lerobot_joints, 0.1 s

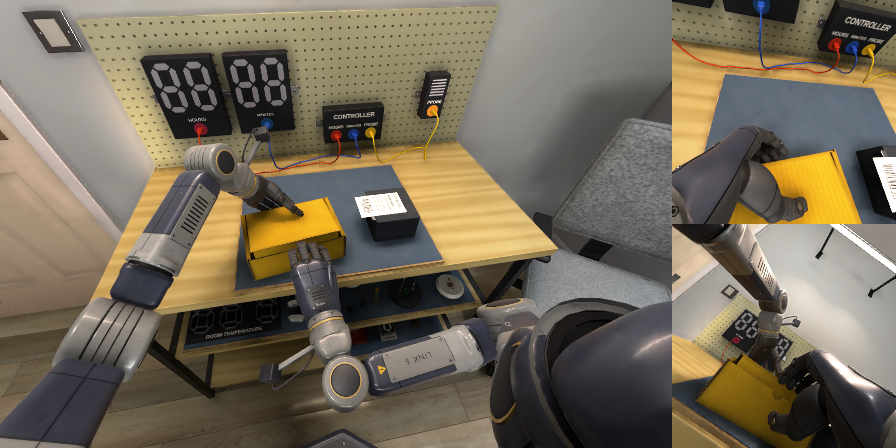R joints 51 40 -129 117 -65 -87 91, 448 -69 88, 85 -2 -53, 53 -1 85, 39, tips 15 20 125, 21 74 125, 4 74 125, -13 74 122, -28 76 109. L joints -4 67 -39 48 53 -75 57, 621 -101 85, -33 -64 -70, -89 -4 45, 63, tips 19 -7 124, 21 -84 126, 4 -85 125, -12 -87 122, -27 -90 109. Torso joints 491. Base. Head -20 46. Camera 109 -28 553, 66 -24 -72, -34 -94 0
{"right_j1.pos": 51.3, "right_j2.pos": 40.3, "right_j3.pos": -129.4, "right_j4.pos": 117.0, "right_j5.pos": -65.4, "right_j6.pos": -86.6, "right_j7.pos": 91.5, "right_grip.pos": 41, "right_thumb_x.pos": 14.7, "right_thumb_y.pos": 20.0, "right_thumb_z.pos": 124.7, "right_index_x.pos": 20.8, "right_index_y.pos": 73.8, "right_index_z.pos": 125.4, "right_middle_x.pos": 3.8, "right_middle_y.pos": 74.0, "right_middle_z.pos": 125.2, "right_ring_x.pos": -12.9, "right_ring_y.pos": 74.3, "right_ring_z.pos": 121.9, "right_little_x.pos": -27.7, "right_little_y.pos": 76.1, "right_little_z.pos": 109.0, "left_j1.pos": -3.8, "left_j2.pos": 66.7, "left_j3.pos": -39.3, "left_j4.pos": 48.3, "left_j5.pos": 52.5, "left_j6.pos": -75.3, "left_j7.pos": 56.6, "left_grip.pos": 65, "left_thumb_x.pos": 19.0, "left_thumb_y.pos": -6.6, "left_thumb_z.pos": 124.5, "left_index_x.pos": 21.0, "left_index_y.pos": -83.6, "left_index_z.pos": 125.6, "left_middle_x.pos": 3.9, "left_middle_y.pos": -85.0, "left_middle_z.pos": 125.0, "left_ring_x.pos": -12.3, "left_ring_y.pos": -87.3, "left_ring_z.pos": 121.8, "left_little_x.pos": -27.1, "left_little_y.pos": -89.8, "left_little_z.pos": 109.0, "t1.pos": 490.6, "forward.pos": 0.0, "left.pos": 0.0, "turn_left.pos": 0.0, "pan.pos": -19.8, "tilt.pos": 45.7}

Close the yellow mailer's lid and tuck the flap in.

{"right_j1.pos": 51.7, "right_j2.pos": 40.0, "right_j3.pos": -132.0, "right_j4.pos": 118.8, "right_j5.pos": -66.7, "right_j6.pos": -89.0, "right_j7.pos": 90.5, "right_grip.pos": 41, "right_thumb_x.pos": 14.9, "right_thumb_y.pos": 20.1, "right_thumb_z.pos": 124.8, "right_index_x.pos": 21.1, "right_index_y.pos": 73.6, "right_index_z.pos": 125.6, "right_middle_x.pos": 3.8, "right_middle_y.pos": 74.5, "right_middle_z.pos": 125.5, "right_ring_x.pos": -12.9, "right_ring_y.pos": 74.4, "right_ring_z.pos": 121.9, "right_little_x.pos": -27.1, "right_little_y.pos": 76.4, "right_little_z.pos": 109.0, "left_j1.pos": -4.5, "left_j2.pos": 66.9, "left_j3.pos": -40.5, "left_j4.pos": 47.3, "left_j5.pos": 50.7, "left_j6.pos": -75.0, "left_j7.pos": 56.8, "left_grip.pos": 52, "left_thumb_x.pos": 15.2, "left_thumb_y.pos": -9.5, "left_thumb_z.pos": 124.5, "left_index_x.pos": 21.0, "left_index_y.pos": -84.8, "left_index_z.pos": 125.5, "left_middle_x.pos": 3.9, "left_middle_y.pos": -86.7, "left_middle_z.pos": 125.0, "left_ring_x.pos": -12.2, "left_ring_y.pos": -87.4, "left_ring_z.pos": 122.3, "left_little_x.pos": -27.8, "left_little_y.pos": -90.2, "left_little_z.pos": 109.2, "t1.pos": 490.4, "forward.pos": 0.1, "left.pos": -0.1, "turn_left.pos": 0.0, "pan.pos": -19.7, "tilt.pos": 45.7}
